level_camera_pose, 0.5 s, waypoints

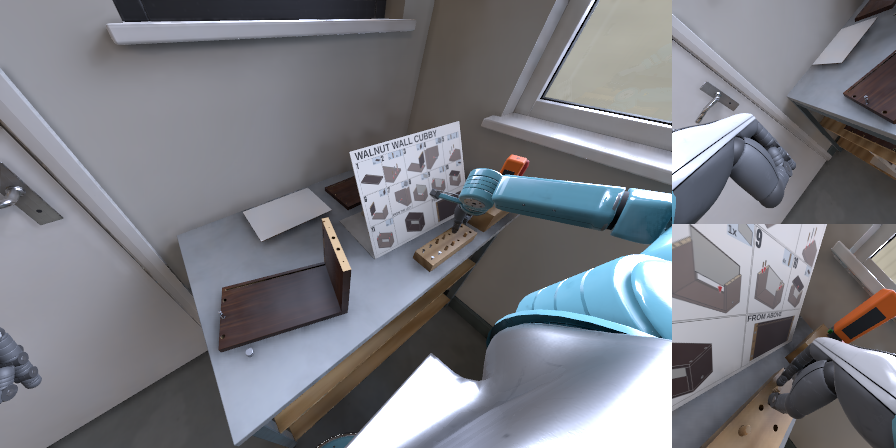R 364 467 486, 0 100 0, 66 0 75, 5, tips 15 32 124, 16 61 125, 6 44 74. L -408 355 74, 0 100 0, 38 0 -93, 0, tips 21 -44 80, 18 -46 124, 6 -43 74. Base. Head -37 43. Camera 1293, 0 68 73, 100 0 0
R591617371500600500566500575005t500500500i500500500m500500500 L398589268500600500538500407000t500500500i500500500m500500500 B500500500 E500500

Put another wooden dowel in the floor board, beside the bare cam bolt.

R591617371500600500566500575000t500506500i501493500 Lt501499501i500498501
